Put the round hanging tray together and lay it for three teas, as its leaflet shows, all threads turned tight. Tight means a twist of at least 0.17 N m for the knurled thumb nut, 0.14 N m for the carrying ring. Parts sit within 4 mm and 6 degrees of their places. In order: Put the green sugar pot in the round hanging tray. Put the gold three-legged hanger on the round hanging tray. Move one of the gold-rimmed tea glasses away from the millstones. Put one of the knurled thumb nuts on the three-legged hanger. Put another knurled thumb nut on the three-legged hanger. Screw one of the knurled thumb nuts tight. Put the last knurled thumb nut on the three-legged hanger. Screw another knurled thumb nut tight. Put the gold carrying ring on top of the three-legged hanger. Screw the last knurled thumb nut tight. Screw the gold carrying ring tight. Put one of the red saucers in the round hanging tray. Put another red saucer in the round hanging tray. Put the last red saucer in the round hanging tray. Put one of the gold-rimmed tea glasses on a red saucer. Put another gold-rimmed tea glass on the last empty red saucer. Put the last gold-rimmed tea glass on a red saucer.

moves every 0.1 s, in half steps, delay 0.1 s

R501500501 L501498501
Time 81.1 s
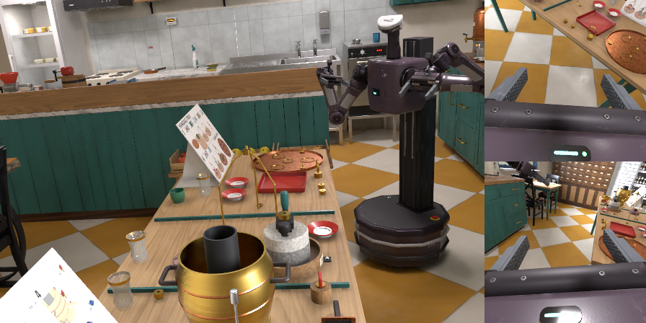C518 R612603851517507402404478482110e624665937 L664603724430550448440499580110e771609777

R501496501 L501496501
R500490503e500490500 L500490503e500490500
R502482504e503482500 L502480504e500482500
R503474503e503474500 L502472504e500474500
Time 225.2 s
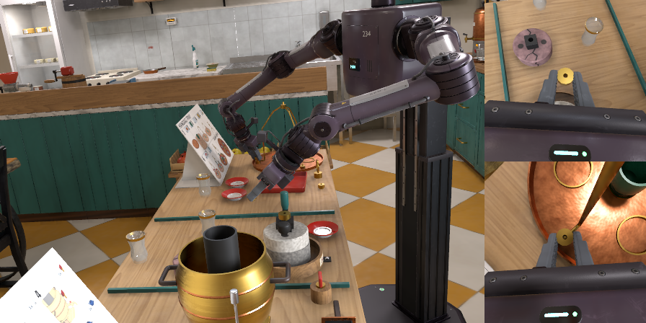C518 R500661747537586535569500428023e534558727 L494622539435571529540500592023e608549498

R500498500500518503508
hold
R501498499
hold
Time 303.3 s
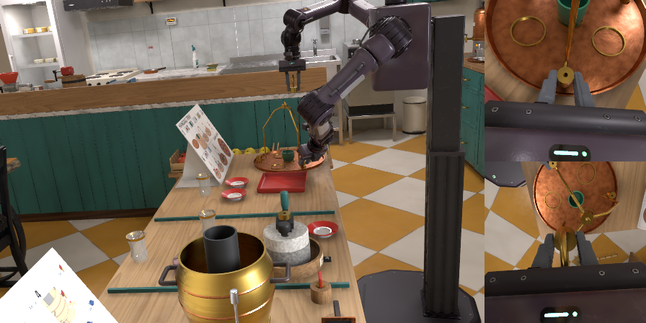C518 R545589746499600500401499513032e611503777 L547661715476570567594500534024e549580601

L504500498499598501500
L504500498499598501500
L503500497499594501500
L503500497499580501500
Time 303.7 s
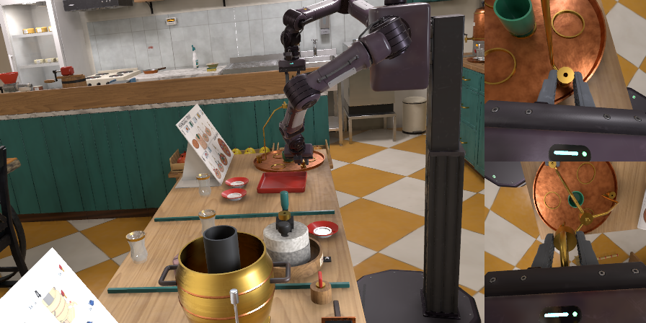C518 R545589746499600500401499513032e611503777 L548661715528570566592500461024e540567607

L501498496500562503510
L500498497500534503506
L501498499500512503500
hold
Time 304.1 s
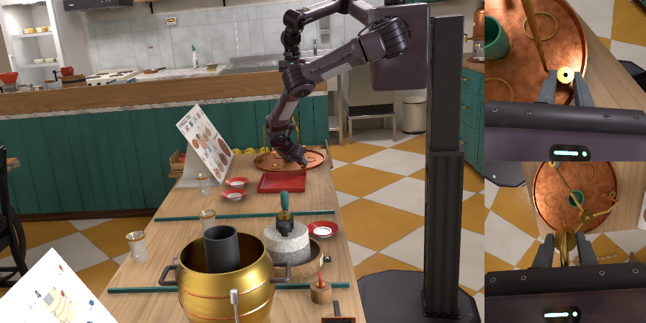C518 R545589746499600500401499513032e611503777 L548661715550570551571500430025e540561624

L501498499499496501500
L501500499499474501500
L501500499500450500500
L503500497500426500500
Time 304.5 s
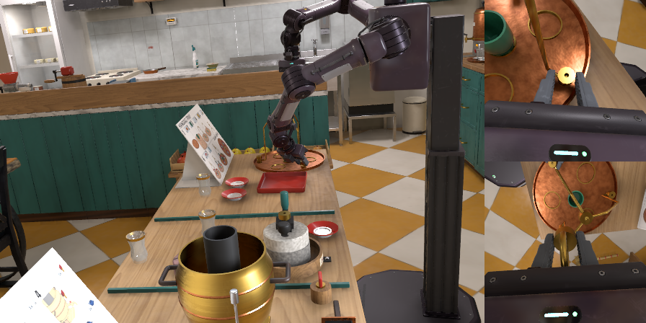C518 R545589746499600500401499513032e611503777 L548661715543571556580500440030e539562621

L500496497501410501500
L500496497501404501500e527552430
L499498499501402501500
L499498501501400501500
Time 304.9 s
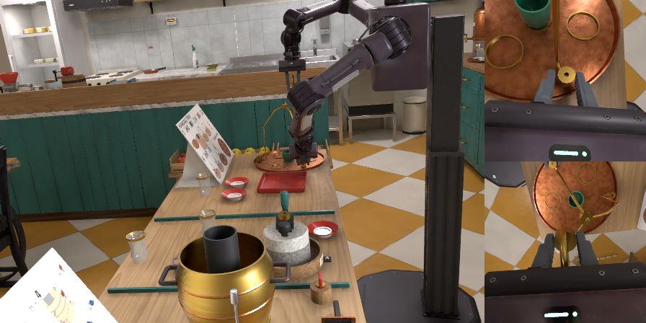C518 R545589746499600500401499513032e611503777 L548661715498571571600500503030e542571602

L500500500500404500500
L503500497500418500500
L503498497501436501487
L501498499501464501500
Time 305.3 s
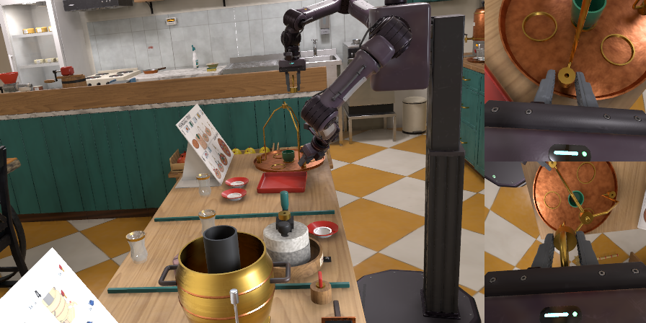C518 R545589746499600500401499513032e611503777 L547661715455571554577500564030e552584603

hold
hold
hold
hold
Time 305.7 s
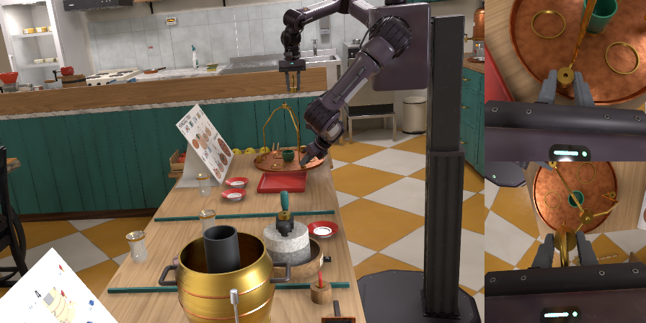C518 R545589746499600500401499513032e611503777 L547661715450571550570500571024e554587607

L500500497500504500500
L500500497500524500490
L500500500501550501500
L500500500500574503500
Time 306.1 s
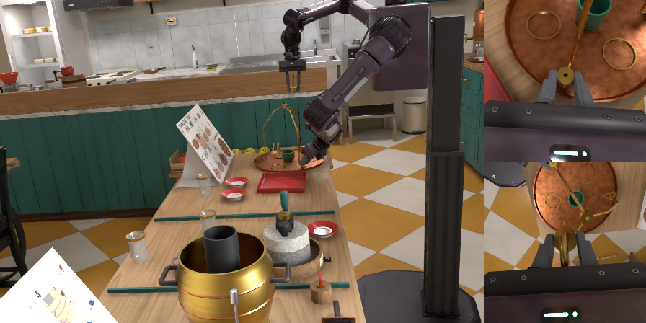C518 R545589746499600500401499513032e611503777 L547661715457571556579500561024e553586605

L500500500499590501500
L501500499499596501500
L503500497499598501500
L504500498499598501500
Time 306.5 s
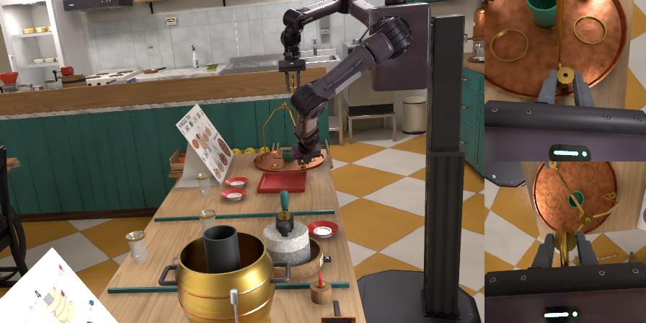C518 R545589746499600500401499513032e611503777 L548661715502570571600500498024e544574600

L504500498499594501500
L503500497499580501500
L503500497500562503510
L501498499500536503506
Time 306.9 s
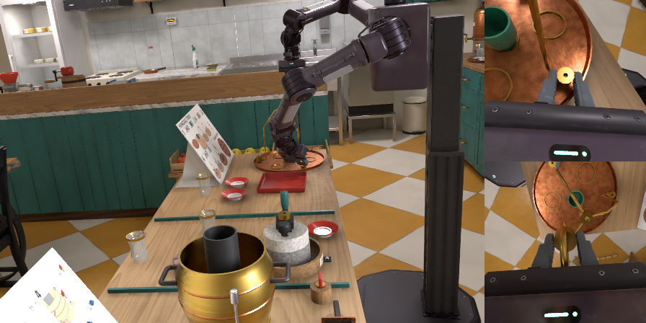C518 R545589746499600500401499513032e611503777 L548661715545570555578499437024e539563617

hold
hold
hold
hold
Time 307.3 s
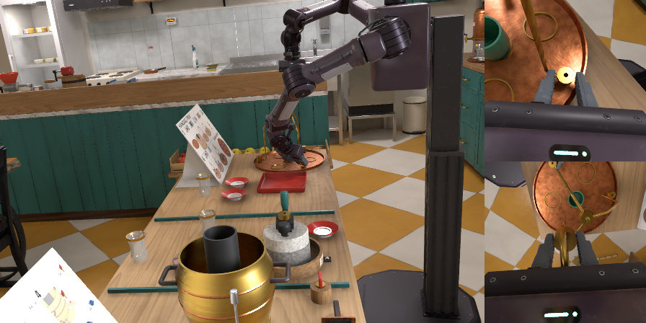C518 R545589746499600500401499513032e611503777 L548661715550570551571500430030e540561624

hold
hold
L503498497
hold
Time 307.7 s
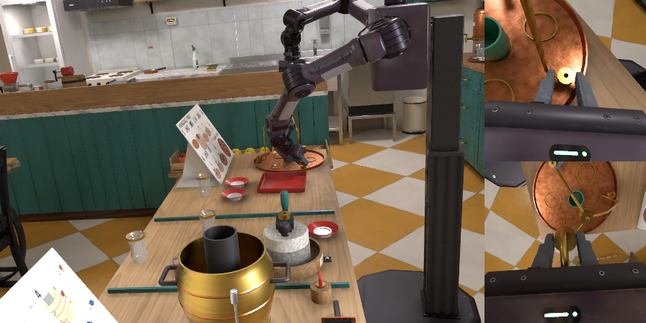C518 R545589746499600500401499513032e611503777 L548661715550570551571500430030e540561624

hold
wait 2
L501500499499476501500
L501502499499448501500
L501500496500424500500
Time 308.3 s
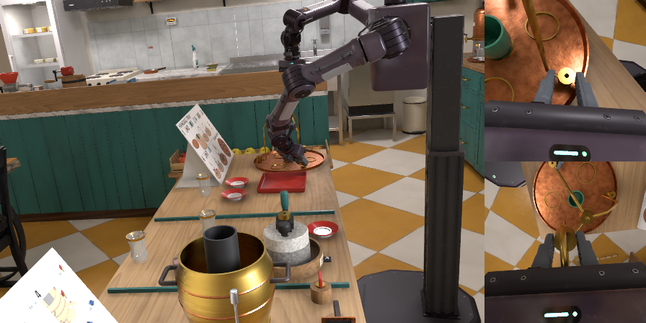C518 R545589746499600500401499513032e611503777 L548661716546571554576500435030e539562621

L498498496500410500500
L498496496501404501500
L500496500501402501500e537556460
L500498500501402501500
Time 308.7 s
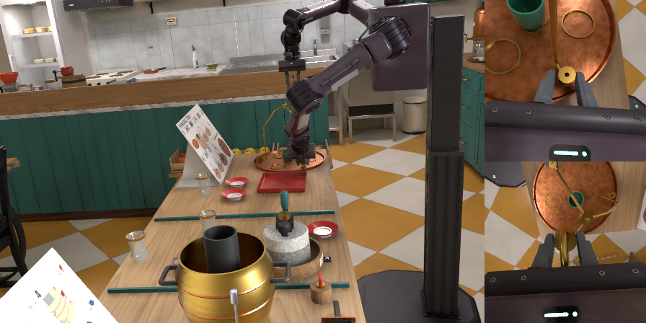C518 R545589746499600500401499513032e611503777 L547661715504571570600500493030e542572601

L500500500501404501500
L503502497500416500500
L503498497500436500487
L501498499501464501500
